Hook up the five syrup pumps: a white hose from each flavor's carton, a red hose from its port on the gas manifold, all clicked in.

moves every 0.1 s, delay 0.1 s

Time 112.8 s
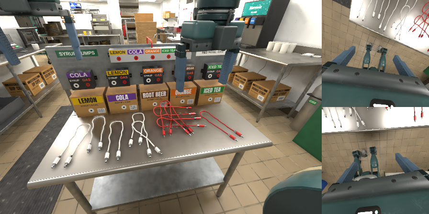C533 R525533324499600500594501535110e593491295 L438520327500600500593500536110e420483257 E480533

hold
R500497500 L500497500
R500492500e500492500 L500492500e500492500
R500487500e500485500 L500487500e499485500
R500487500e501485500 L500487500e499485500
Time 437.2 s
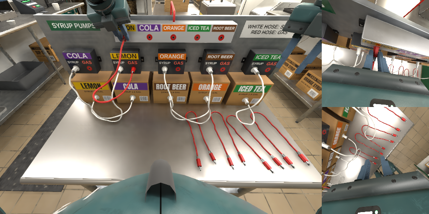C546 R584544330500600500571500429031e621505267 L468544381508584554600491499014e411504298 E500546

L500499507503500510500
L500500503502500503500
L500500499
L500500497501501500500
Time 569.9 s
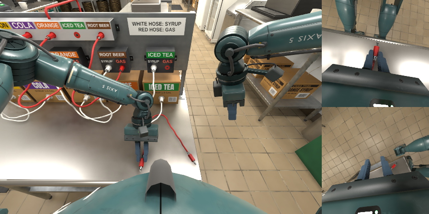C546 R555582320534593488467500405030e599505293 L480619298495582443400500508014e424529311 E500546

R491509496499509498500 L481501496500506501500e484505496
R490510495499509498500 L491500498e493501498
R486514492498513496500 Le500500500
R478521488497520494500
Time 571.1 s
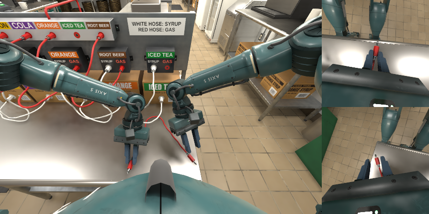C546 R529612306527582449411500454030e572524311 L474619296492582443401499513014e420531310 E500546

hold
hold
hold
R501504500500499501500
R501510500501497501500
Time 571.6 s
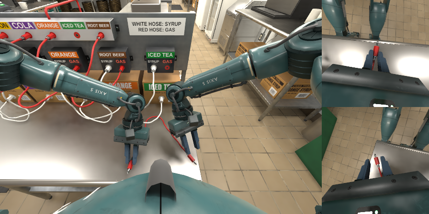C546 R529613306526582449411500454030e572524311 L474619296492582443401499513014e420531310 E500546

R500518500501495501500e497515503
R500523501501493501500e499522503
R500524501501494501500e497522503
R500521500501496500500
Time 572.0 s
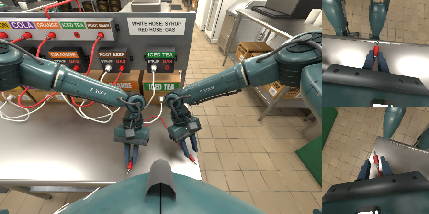C546 R529622306529583453416499446030e571533313 L474619296492582443401499513014e420531310 E500546

R500516499
R501512499
R501506500
hold
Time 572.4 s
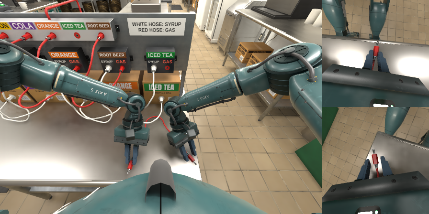C546 R529628306530583454417500445030e570536313 L474619296492582443401499513014e420531310 E500546

hold
R500501500500500500470
hold
hold
hold
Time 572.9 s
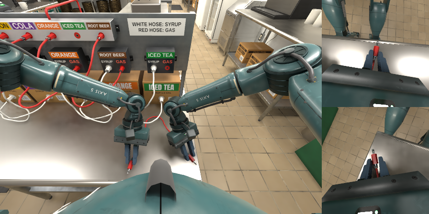C546 R529628306530583454417499445016e569536313 L474619297492582443401499513014e420531310 E500546

hold
hold
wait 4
R502497499 L498499500500501500500
R503491497500499500500 L493496500500502500500
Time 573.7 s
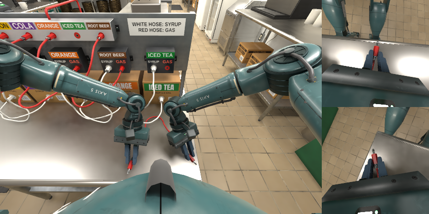C546 R530627306530583454417500445014e570536313 L474619296491582443401499514014e420531310 E500546

R505479494500497500500 L484489501500505500500
R509466491500494500500 L474481502500508500500
R511455490500491500500 L469472501500513500500
R510447491500487500500 L470462501500519500500
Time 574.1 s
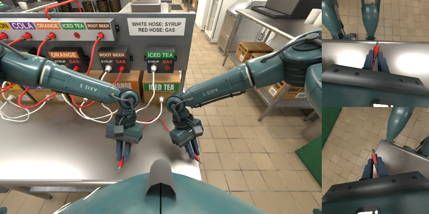C546 R533614302534584457422500438014e575526311 L464611297485582445403500526014e413525306 E500546

R509444493499483499500 L474454501500525500500
R508443496499480499500e503462488 L479447501499529501500e497466488
R507443497499479499500e502463486 L481444501499531501500e499465486
R507443498499478499500e503466484 L483443500500532501500e497467483
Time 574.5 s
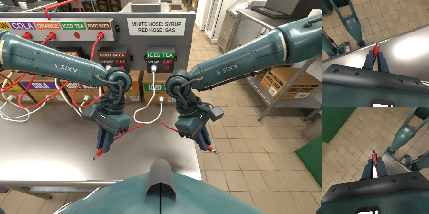C546 R536589300545583468443500418014e578509305 L454589298464582456422500563014e410511300 E500546

R505445499499478499500e504470484 L483444501500532501500e494470481
R504447501500478499500e500466480 L482445504499532501500e492471479
R503449505500476499500e496461476 L481446508499534500500e494463471
R500452509499473499500e492459472 L480446511500536500500e497455460
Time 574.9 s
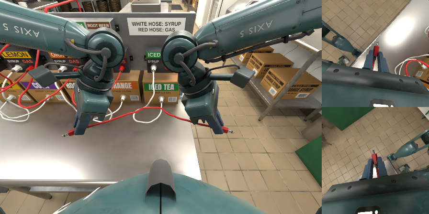C546 R538568300553583484470500405014e579498299 L447568299449582475456500590014e407501293 E500546

R496460514499471499500e489464472 L480449516500536501500e492464458
R492467520500469499500e489471475 L479453522500537501500e484480462
R488475527500468500500e492481482 L478457529499538500500e477492466
R484481533500466500500e496493493 L478461534499540500500e472504472
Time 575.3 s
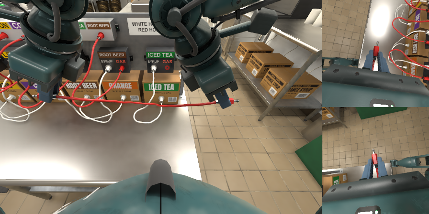C546 R535550310555582512521500402014e574481286 L437544309445583510517500598014e400486273 E500546

R481490538500464500500e500504504 L478467538500539500500e470515480
R478499543500463500500e501509510 L478471544500539501500e470520485
R475504548500462500500e502513513 L478475548500539501500e473523488
R473508550500461500500 L479478549500539500500e476527493
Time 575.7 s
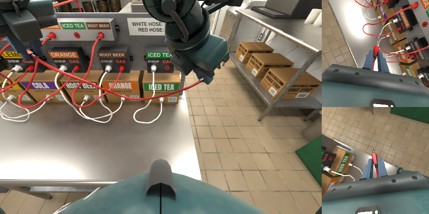C546 R526548328541582540569500428014e574484289 L427530328460583539569500572014e387494265 E500546

R473513551500463500500e508525520 L482484550500538500500
R475518552500466501500e508528522 L485493552500535501500
R477523552500469501500e505527520 L491503552500531501500
R480527550500473500500 L497512551500527500500
